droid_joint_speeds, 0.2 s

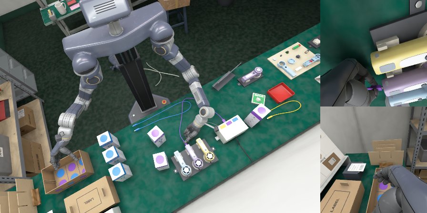R joints 94 39 -61 118 11 -84 90, 426 -518 247, 71 -2 -71, -3 -100 0, 93, tips 15 -7 124, 21 101 125, 3 100 125, -13 101 122, -27 98 106. L joints 48 34 -61 72 71 -73 119, 547 119 43, 40 -91 -14, 17 -8 98, 0, tips 12 -42 122, 16 -58 125, 7 -45 62, -10 -43 56, -22 -42 51. Torso joints 600. Base. Camera 766 -14 1111, -44 7 -90, 39 91 -12

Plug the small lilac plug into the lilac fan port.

[0.01, 0.00, 0.00, 0.01, 0.01, 0.00, -0.01, 0.03, 0.000, 0.000, 0.000, 0.000, 0.000, 0.000, 0.000, 0.000, 0.000, 0.000, 0.000, 0.000, 0.000, 0.000, 0.000, 0.08, -0.09, -0.03, 0.09, -0.07, -0.02, 0.00, 1.00, 0.000, 0.000, 0.000, -0.001, 0.006, 0.000, 0.000, 0.000, 0.000, 0.000, 0.000, 0.000, 0.000, 0.000, 0.000, 0.000, 0.000, 0.000, 0.00]
